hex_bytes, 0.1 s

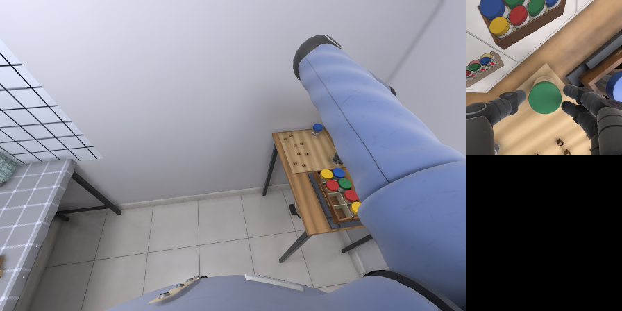R 568 819 641, 1 100 -1, -60 0 -80, 61, tips 0 -42 177, 15 41 178, -15 41 178. Base. Camera 893, 0 79 61, 100 0 0

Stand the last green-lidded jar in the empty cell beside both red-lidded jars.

8008008008008008009AF8008208008007DD8008007DD800800800800
